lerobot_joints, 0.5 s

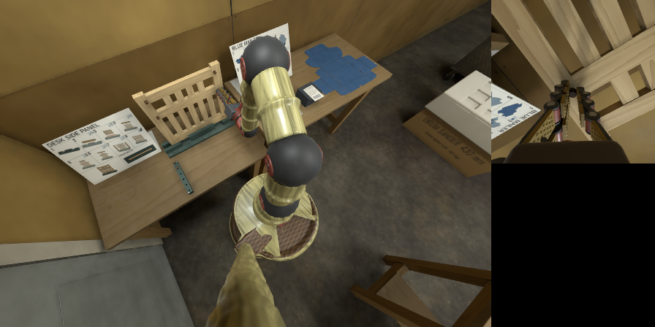R joints 25 9 55 106 -19 -82 -147, 641 -182 298, 99 -11 1, 9 86 50, 11. Torso joints 188. Base. Camera 21 152 956, 30 -25 -92, -63 -77 0
{"j1.pos": 24.6, "j2.pos": 9.5, "j3.pos": 55.1, "j4.pos": 106.1, "j5.pos": -18.7, "j6.pos": -81.7, "j7.pos": -147.2, "grip.pos": 9, "t1.pos": 188.4, "forward.pos": 0.0, "left.pos": 0.0, "turn_left.pos": 0.0}

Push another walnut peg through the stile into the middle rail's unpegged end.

{"j1.pos": 24.0, "j2.pos": 10.3, "j3.pos": 54.6, "j4.pos": 104.8, "j5.pos": -18.2, "j6.pos": -80.7, "j7.pos": -147.0, "grip.pos": 0, "t1.pos": 188.4, "forward.pos": 0.0, "left.pos": 0.1, "turn_left.pos": 0.0}
